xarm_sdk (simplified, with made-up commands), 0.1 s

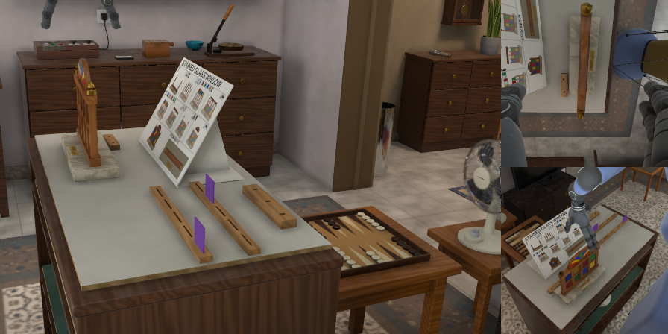R 557 -23 406, -2 -1 -100, -100 2 2, 152, tips 0 -92 177, 15 91 178, -15 91 178. Base. Camera 349 -1748 610, 36 87 -34, 93 -37 4
arm.set_servo_cartesian([557.3, -22.9, 406.5, 179.0, -0.4, -91.0])
arm.set_gripper_position(850)
arm.move_thumb(0.0, -91.9, 176.6)
arm.move_index(15.2, 90.6, 178.1)
arm.move_middle(-15.2, 90.7, 178.0)
base.move(0.0, 0.0, 0.0)

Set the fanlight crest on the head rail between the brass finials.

finish()
